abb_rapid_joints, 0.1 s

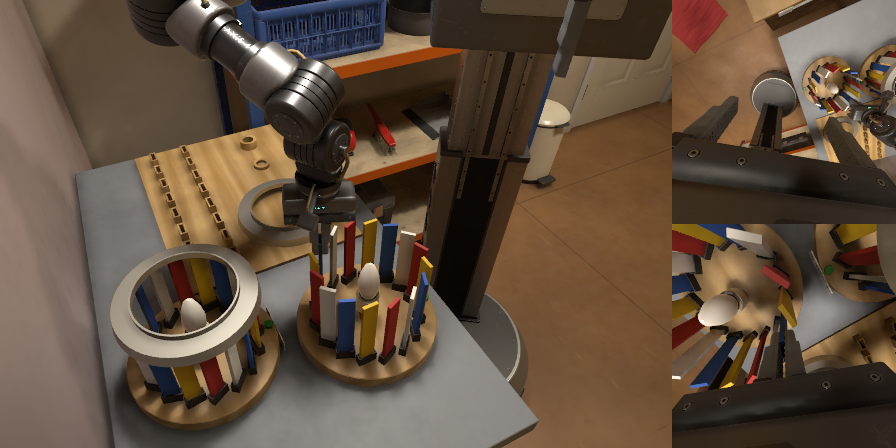R joints 81 51 -112 121 -68 -19 -35, 387 -328 173, 0 0 -100, 22 -98 0, 5. L joints 148 -6 -130 99 -34 50 -160, 457 -1 546, 0 0 -100, 0 -100 0, 110. Torso joints 934. Base. Camera 954 -221 759, -72 -10 -68, -14 99 0
T_ROB_R: MoveAbsJ [81.4,50.7,-111.9,120.7,-67.7,-18.9,-35.4], vmax, fine, tool0;
T_ROB_R: g_MoveTo 5.0;
T_ROB_L: MoveAbsJ [147.7,-6.0,-129.9,98.8,-33.5,50.2,-160.0], vmax, fine, tool0;
T_ROB_L: g_MoveTo 110.0;
Set_torso [933.5];
Set_base [0.0,0.0,0.0];

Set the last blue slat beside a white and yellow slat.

T_ROB_R: MoveAbsJ [80.6,50.5,-112.0,120.0,-67.1,-19.4,-36.1], vmax, fine, tool0;
T_ROB_R: g_MoveTo 0.0;
